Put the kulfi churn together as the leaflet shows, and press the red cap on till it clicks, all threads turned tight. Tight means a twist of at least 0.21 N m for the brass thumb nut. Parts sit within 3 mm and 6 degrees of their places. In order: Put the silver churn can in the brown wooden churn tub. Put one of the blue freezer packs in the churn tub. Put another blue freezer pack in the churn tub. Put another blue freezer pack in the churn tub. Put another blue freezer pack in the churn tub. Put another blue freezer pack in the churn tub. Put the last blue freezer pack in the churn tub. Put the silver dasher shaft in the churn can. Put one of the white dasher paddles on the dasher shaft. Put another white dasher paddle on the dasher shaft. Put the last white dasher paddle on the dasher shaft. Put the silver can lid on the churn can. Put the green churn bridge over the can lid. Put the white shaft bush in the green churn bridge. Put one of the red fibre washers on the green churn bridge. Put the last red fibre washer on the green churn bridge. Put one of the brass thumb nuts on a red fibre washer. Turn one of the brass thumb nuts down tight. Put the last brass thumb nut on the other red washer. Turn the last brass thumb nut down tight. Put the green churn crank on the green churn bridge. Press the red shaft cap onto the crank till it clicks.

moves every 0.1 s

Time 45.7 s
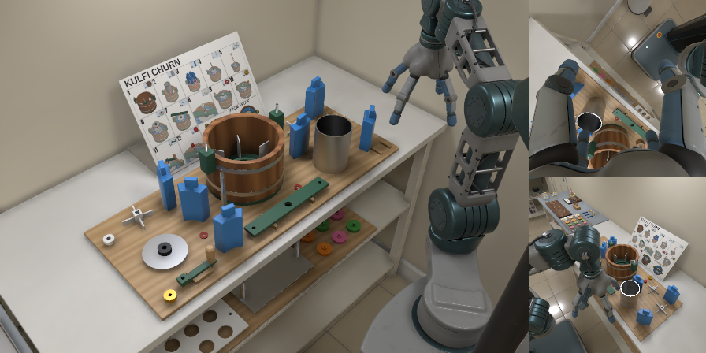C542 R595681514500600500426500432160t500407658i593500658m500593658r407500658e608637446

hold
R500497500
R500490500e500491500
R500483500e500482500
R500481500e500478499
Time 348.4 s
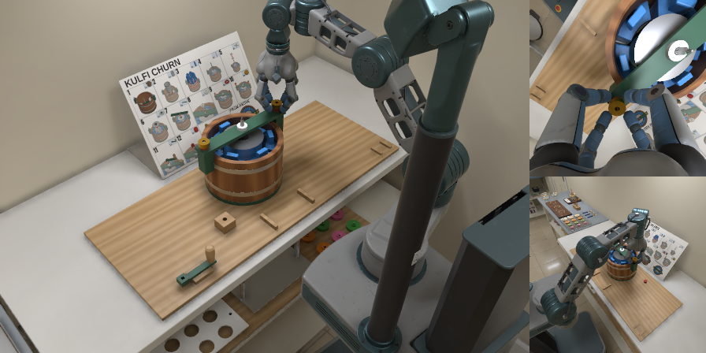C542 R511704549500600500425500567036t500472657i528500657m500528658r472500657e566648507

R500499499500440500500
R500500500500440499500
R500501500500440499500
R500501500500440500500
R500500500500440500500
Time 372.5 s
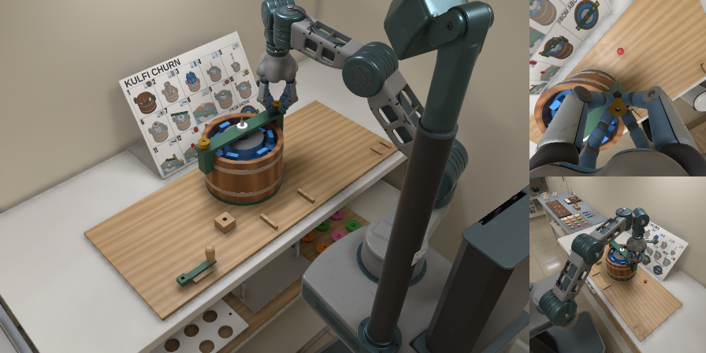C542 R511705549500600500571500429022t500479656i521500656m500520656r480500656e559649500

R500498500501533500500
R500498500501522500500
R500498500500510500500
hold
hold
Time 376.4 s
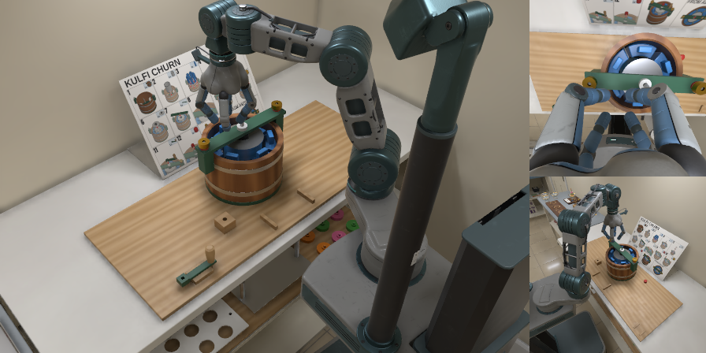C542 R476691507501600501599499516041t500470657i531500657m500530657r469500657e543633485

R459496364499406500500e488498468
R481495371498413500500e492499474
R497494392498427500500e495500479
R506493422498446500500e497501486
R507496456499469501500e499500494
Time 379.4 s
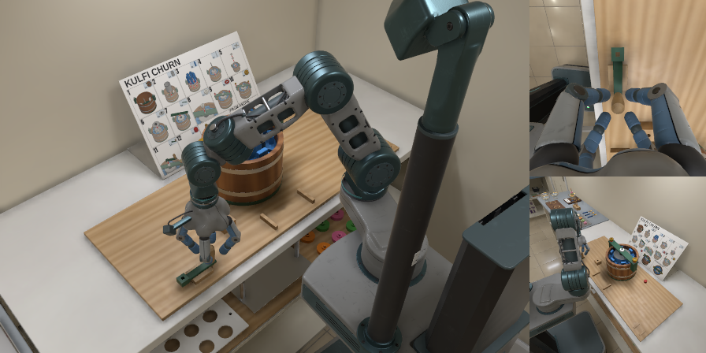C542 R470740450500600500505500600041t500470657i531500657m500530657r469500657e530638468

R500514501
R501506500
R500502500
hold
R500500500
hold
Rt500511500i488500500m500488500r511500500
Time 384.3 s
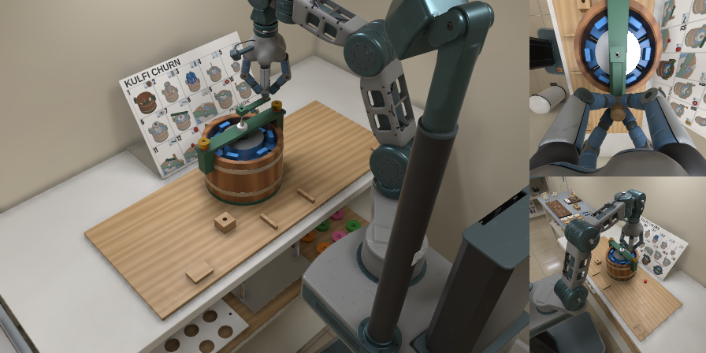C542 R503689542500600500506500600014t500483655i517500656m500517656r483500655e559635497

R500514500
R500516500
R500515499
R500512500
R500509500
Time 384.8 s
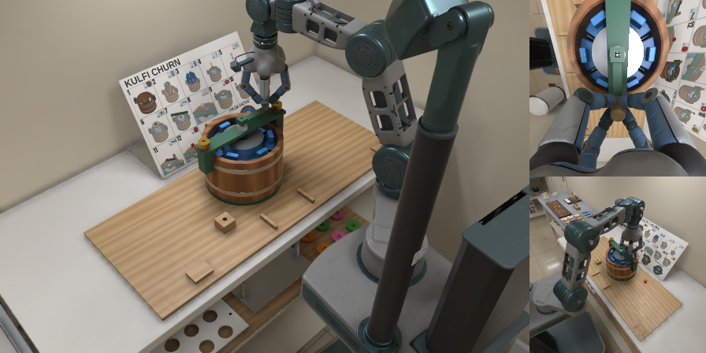C542 R503697542500600500506500600014t500483655i517500656m500517656r483500655e559635497

R501505500
R500502500
R500500500
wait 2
Rt500514493i477500487m500477487r521500488
Rt500501500i499500500m500501500r499500500
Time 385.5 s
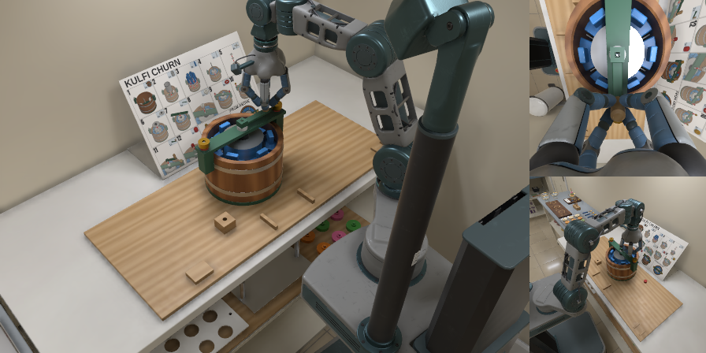C542 R503698542500600500506500600015t500483655i517500656m500517656r483500655e560635497

Rt500498500i502500500m500502500r498500500
Rt500496500i504500500m500504500r496500500
Rt500492500i508500500m500507500r493500500
Rt500491501i509500500m500509500r491500501
hold
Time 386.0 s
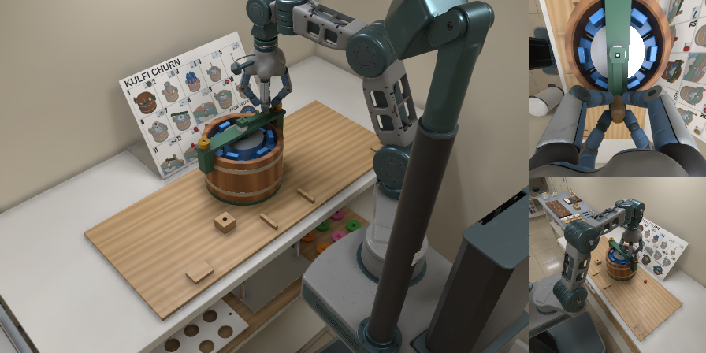C542 R503698542500600500506500600031t500475656i525500657m500525657r476500656e560635497

Rt500497501m500504501r496500501
Ri501500501
hold
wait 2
R500494500i499500499m500499499
R500487500i499500500m500499500
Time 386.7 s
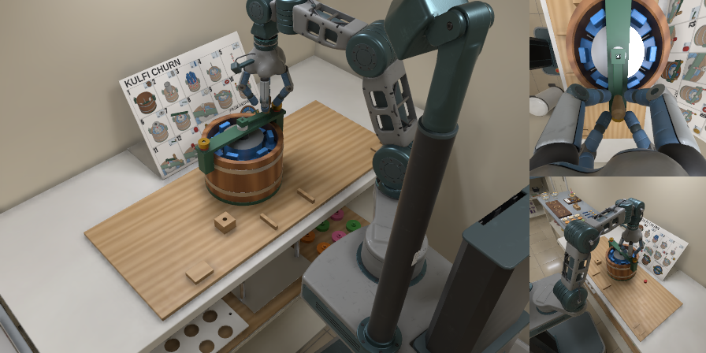C542 R503697542500600500506500600037t500472657i528500657m500528657r472500657e560635497

R500475501500502500500
R502468505500504500500
R508479521500507500500
R515498538500511500500
R518514546500514500500
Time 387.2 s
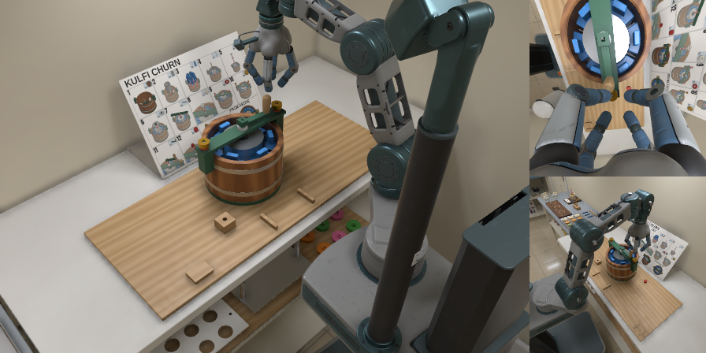C542 R508688553500600500519500598037t500472657i527500658m500528658r472500657e557636501

R517522544500514500500
R514532536500514500500
R511540531500514500500
R510545526500513500500
R509546524501513500500i501500500
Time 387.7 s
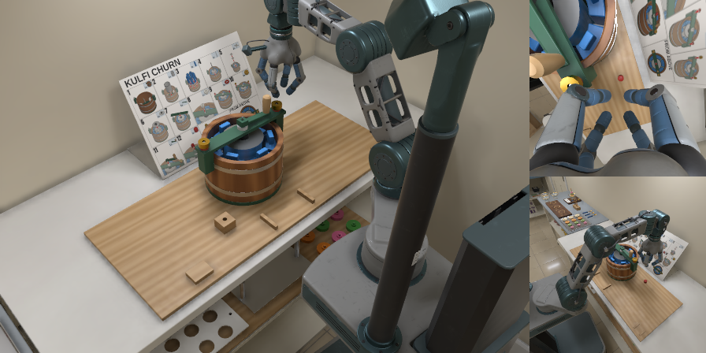C542 R514707570500600499543501590037t500472657i527500658m500528658r472500657e557642511

R509547522501513500500
R508548520501514501500
R503549511501514501500
R497549500501514500500
R492544489501513500500
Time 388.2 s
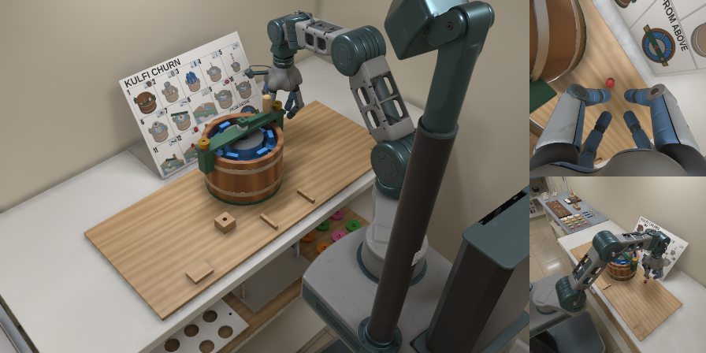C542 R516733576501600500564500576037t500472657i528500658m500528658r472500657e555648518

R490537484501511500500
R493526486500507501500
R496517492500504501500
R499508497
hold
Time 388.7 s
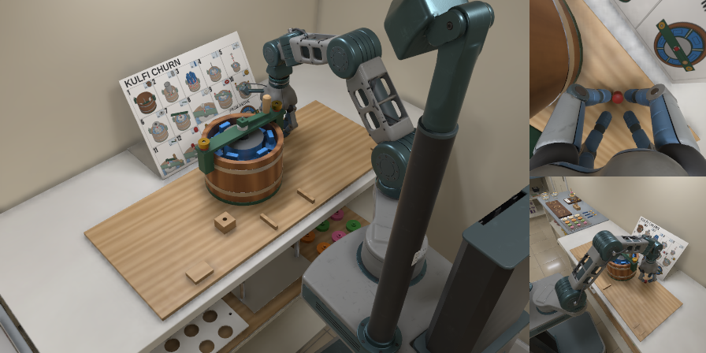C542 R513743571500600500572500570037t500472657i528500658m500528658r472500657e553650518

hold
R500500500
hold
R500502500
R500505500
R500510500
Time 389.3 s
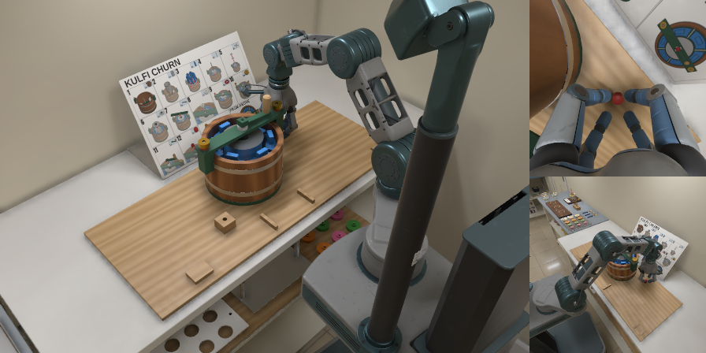C542 R513745571500600500572500570037t500472657i528500658m500528658r472500657e553650518

R499515500
R499515500
R500512500
R500507500
hold
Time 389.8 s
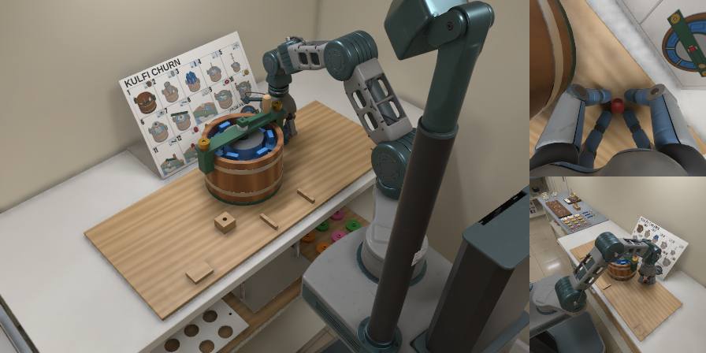C542 R513750571500600500571500570037t500472657i528500658m500528658r472500657e551652520

hold
hold
Rt500512500i488500500m500488500r511500501
hold
Rt500512500i487500500m500488500r512500500
Rt500504498i493500497m500493497r507500497
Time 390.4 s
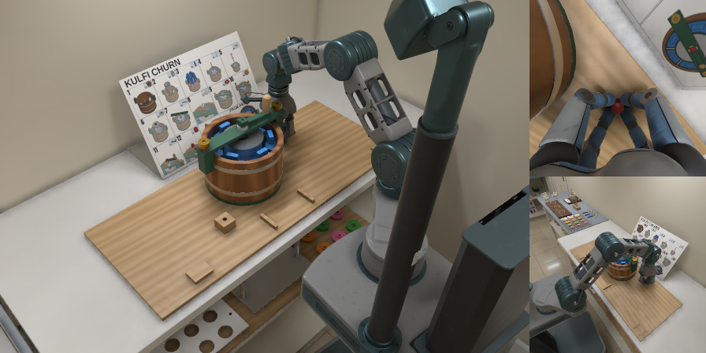C542 R513751571500600500571500570018t500482658i518500658m500519658r480500658e551652520

Rt500514491i479500487m500477486r522500487
Rt500524483i465500473m500463472r535500474
Rt500527481i461500469m500459467r539500469
Rt500527482i461500468m500458466r540500468
Ri461500468
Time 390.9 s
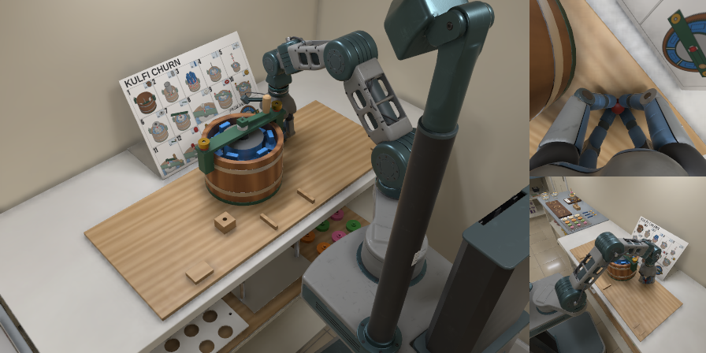C542 R513751571500600500571500570014t500484655i516500656m500517657r483500656e551652520

hold
Rm500458465r540500468
R500499500
R500494500
R501487501500499500500
R504475506500496500500
R507465512500493500500
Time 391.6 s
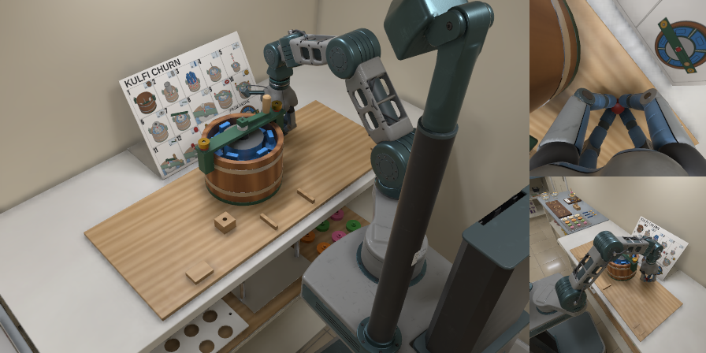C542 R514743572500600500569500573014t500484655i516500656m500517657r483500656e553650519

R507457515500491500500
R503453513500489499500
R494452503500488499500
R484454493500488500500
R476457484500489500500
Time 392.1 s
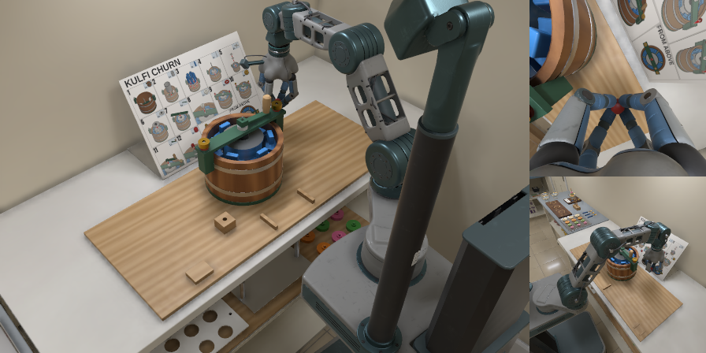C542 R511718574499600501553500585014t500484655i516500656m500517657r483500656e553646516

R471461479499489499500
R470463477499489499500e485497490
R470464476500489500500e486497490
R473465472500489500500e488496488
R475468466500489500500e490496488
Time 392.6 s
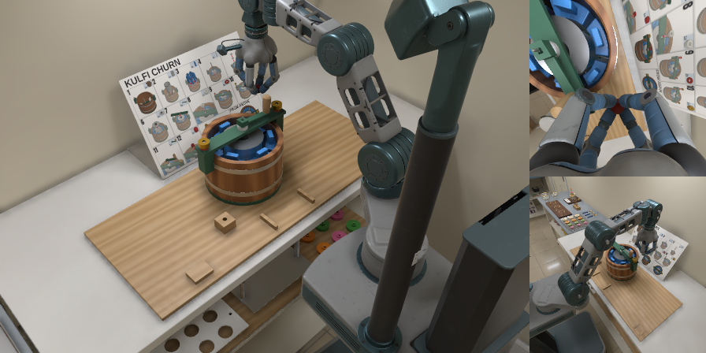C542 R497701563500600500536500593014t500484655i516500656m500517657r483500656e546643510

R480473460500489499500e497496485
R486477456499489500500e500492479
R489483453499489500500e505488475
R491486450500489500500
R494489454500490499500
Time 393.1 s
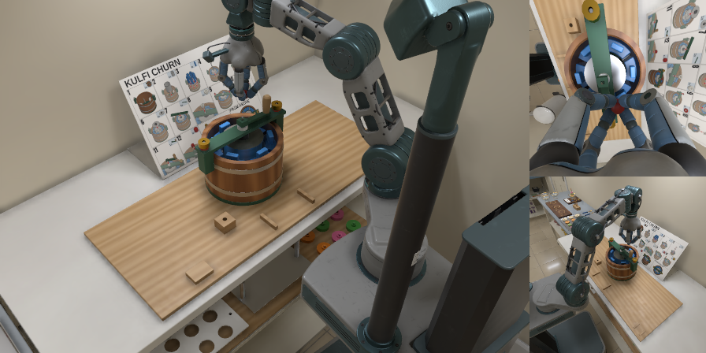C542 R489688536500600501514499599014t500484655i516500656m500517657r483500656e548638499

R496493461499491500500
R497503475499494500500
R499510490499497500500
R500508500t500526483m500457464
R500503501500499500500
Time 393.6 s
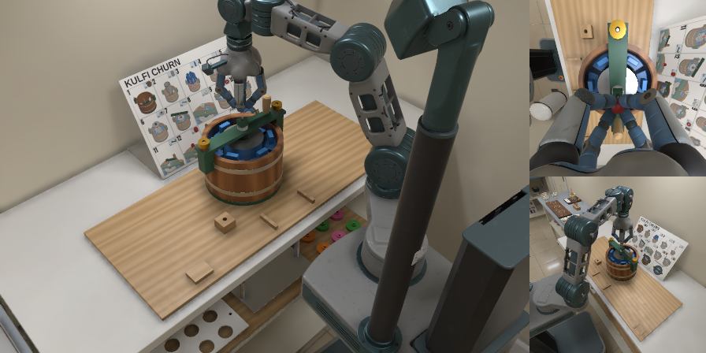C542 R488690528500600500507500600014t500484655i516500656m500517657r483500656e550636494

hold
hold
hold
hold
R500504500
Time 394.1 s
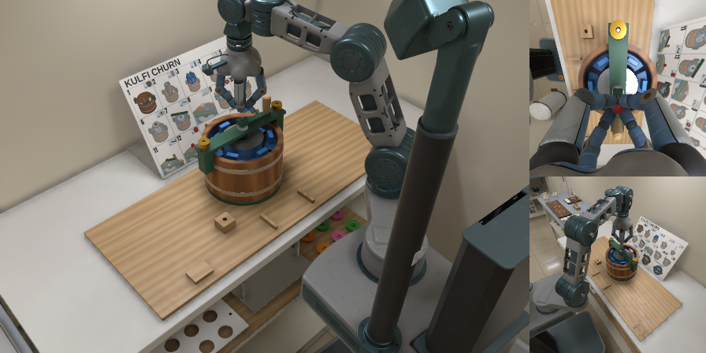C542 R488690528500600500506500600014t500484655i516500656m500517657r483500656e550636494

R500510501
R500515501
R501516501
R501513501
R500510500
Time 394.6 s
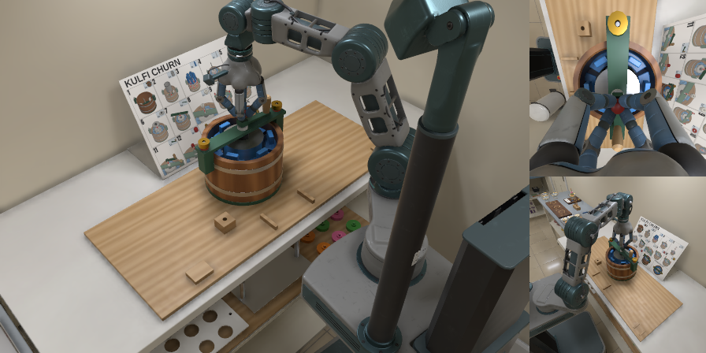C542 R488697528500600500506500600014t500484655i516500656m500517657r483500656e551636494

hold
hold
hold
R500503500
R500506500t500525484m500457463
R500507500
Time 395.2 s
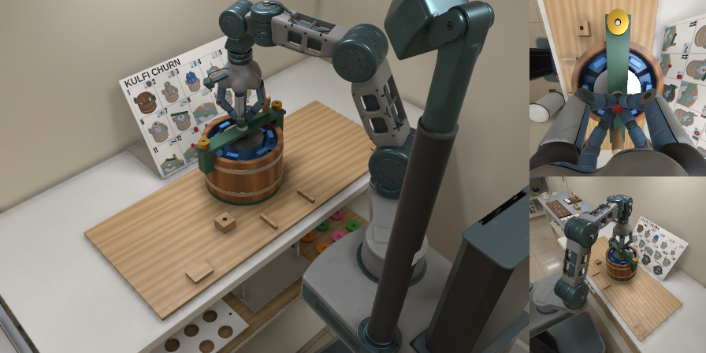C542 R488699528500600500506500600014t500484655i516500656m500517657r483500656e552636494

R500506500
R500506500
hold
hold
R500502500
R500499500
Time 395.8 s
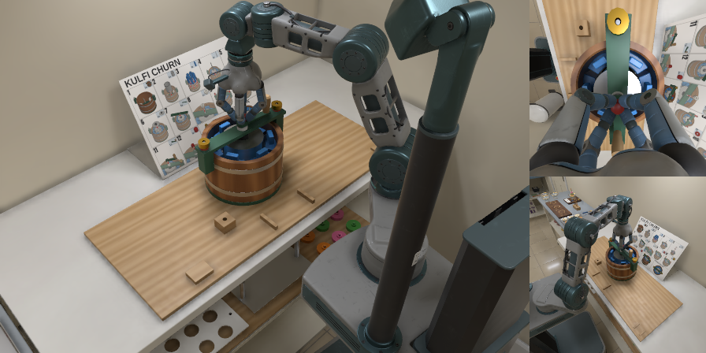C542 R488700528499600500506500600014t500484655i516500656m500517657r483500656e552636494

R500497501
R500495500
hold
hold
hold
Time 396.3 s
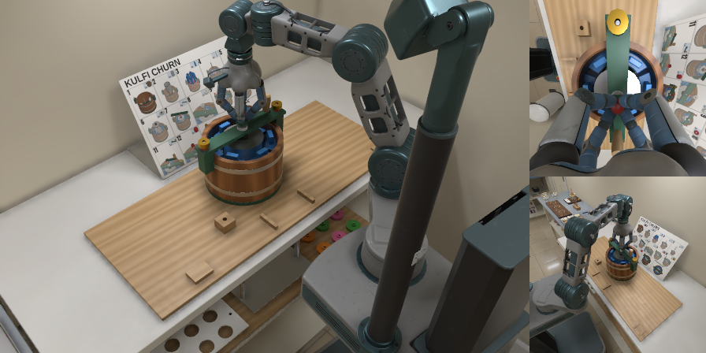C542 R488699528500600500506500600014t500484656i516500656m500517657r483500656e551636494

R500502500
R500504500
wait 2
R500501500t500519489i469500478m500465474r532500477
Rt500507497i489500494m500487493r512500494
Rt500499500i501500500m500501500r499500500
Rt500497500i503500500m500503500r497500500
Rt500495500i505500500m500505500r495500500
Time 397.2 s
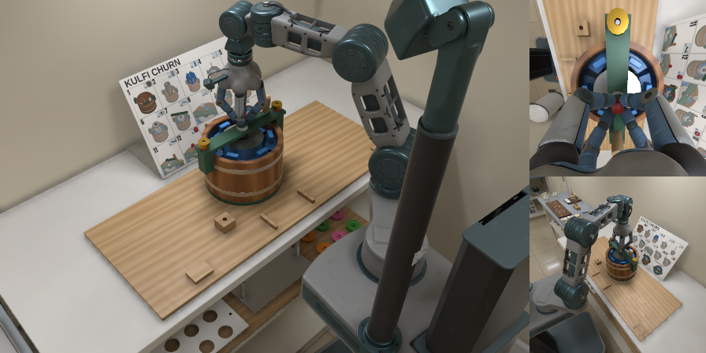C542 R488700528500600500506500600017t500482656i518500657m500519657r481500657e552636494

Rt500487501i513500500m500513500r488500500
Rt500487501i513500500m500513500r488500500
Rt500492501i509500501m500509500r491500501
Rm500503500r497500500
hold
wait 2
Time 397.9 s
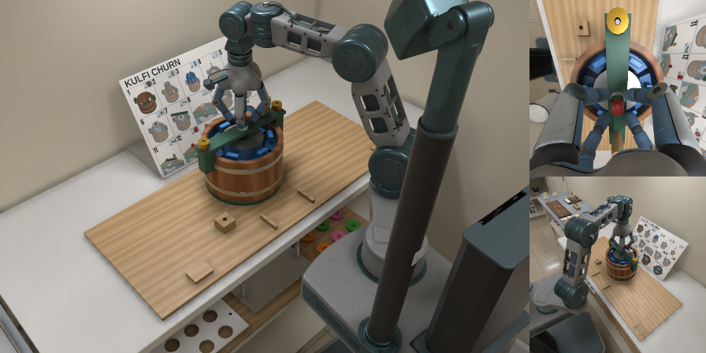C542 R488700528500600500506500600043t500469657i531500657m500532657r469500657e552636494

R500494500
R501487500
R501476498
R503466497e498493494
R509460491e501486486
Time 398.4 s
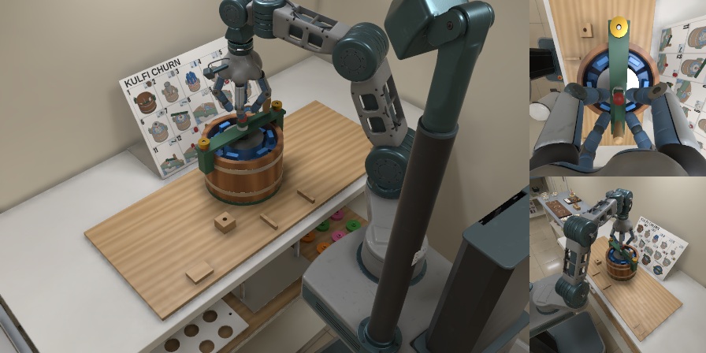C542 R488691528499600500506500600043t500469657i531500657m500531657r469500657e551635493

R515459484e507486482
R519465478
R520472479
R516481485
R509489490
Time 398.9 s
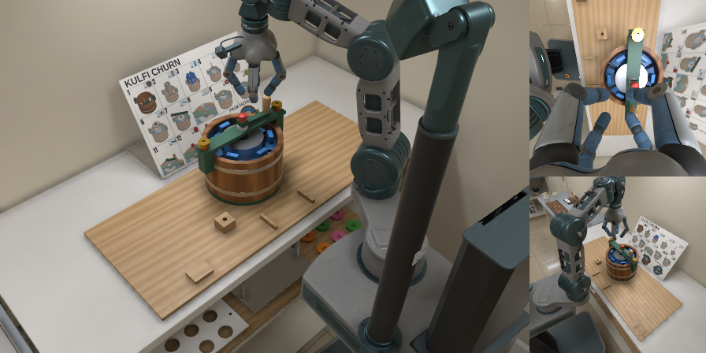C542 R497674519499600501506499600043t500469657i531500657m500531657r469500657e558630485

R504496495
R501499498
hold
hold
hold
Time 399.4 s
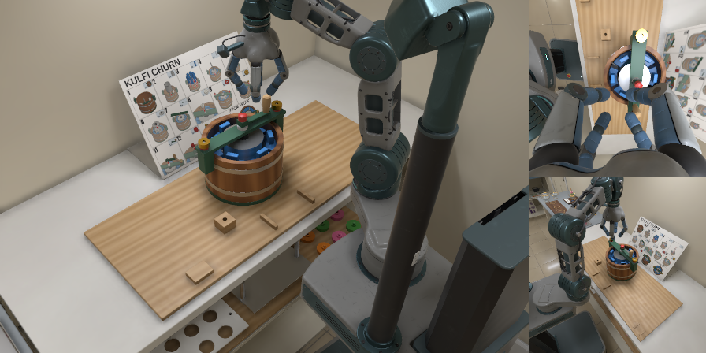C542 R498673517500600500506500600043t500469657i531500657m500531657r469500657e559630485

hold
hold
hold
hold
hold
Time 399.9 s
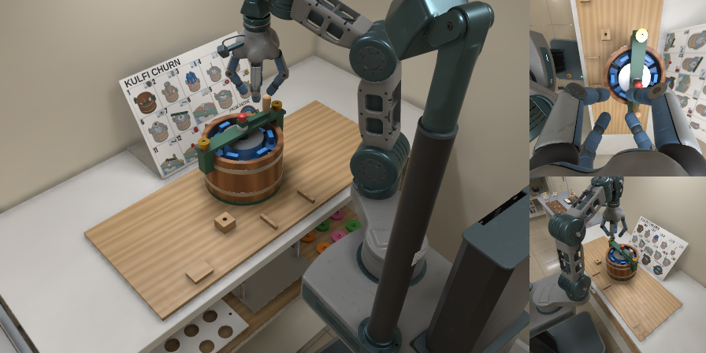C542 R498673517500600500506500600043t500469657i531500657m500531657r469500657e559630485

hold
hold
hold
hold
hold
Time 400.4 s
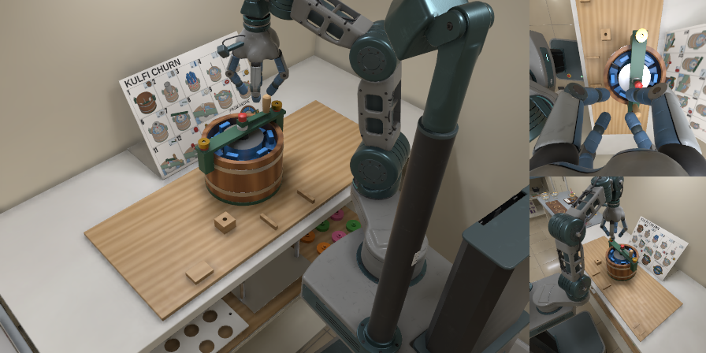C542 R498673517500600500506500600043t500469657i531500657m500531657r469500657e559630485

done
